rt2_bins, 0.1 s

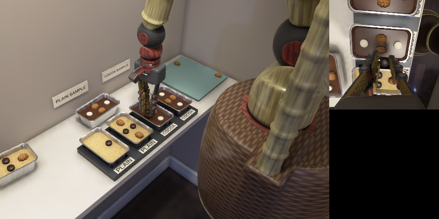R 441 19 100, 0 -2 -100, -99 -11 0, 21. Base. Camera -101 669 796, 45 -62 -64, -77 -63 7

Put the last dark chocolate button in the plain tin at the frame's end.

0 130 150 127 128 128 126 219 128 128 128
